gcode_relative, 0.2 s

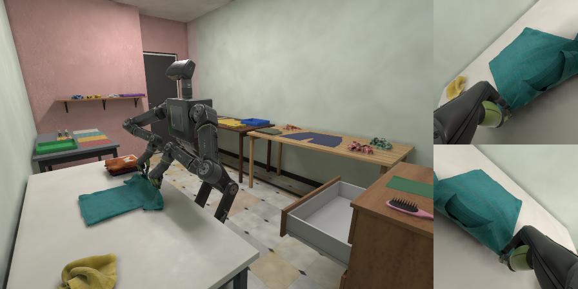R 284 -126 841, -5 -1 -100, 100 -1 -5, 0, tips 14 40 125, 16 53 126, 6 45 63, -10 43 56, -22 42 51. L 294 115 847, -5 0 -100, -100 0 5, 0, tips 14 -41 124, 17 -52 126, 7 -45 63, -10 -43 56, -22 -42 51. Base. Camera 642 1142 1370, -57 -78 -27, -81 59 -2

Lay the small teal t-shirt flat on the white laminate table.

T1 G91 G1 X-14.5 Y0.5 Z-6.1 A-0.2 B-3.8 C0.0 S0.0
T2 G91 G1 X-18.0 Y1.0 Z-5.4 A0.2 B-3.7 C0.0 S0.0
